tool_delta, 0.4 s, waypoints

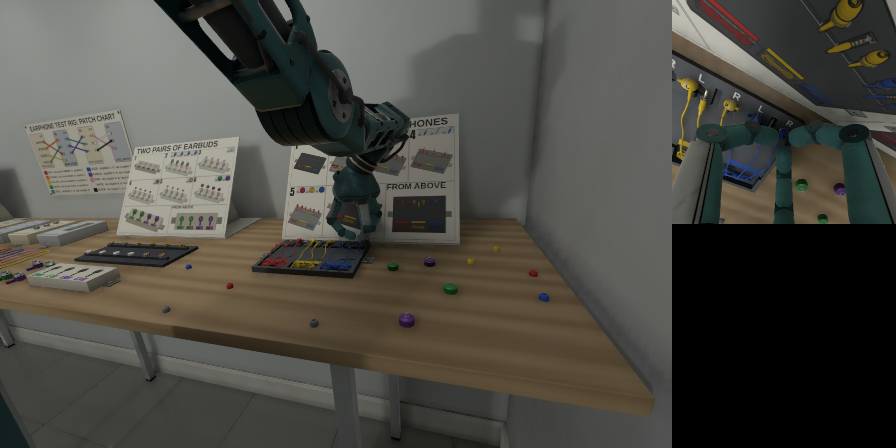R 29 230 612, 0 100 0, 95 0 -31, 14, tips 0 -16 137, 13 8 136, -13 8 137. Base. Camera 255, -3 30 95, 100 10 0

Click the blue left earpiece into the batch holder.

R500500497500500500501t500499500i501501500m499501500 B500500500
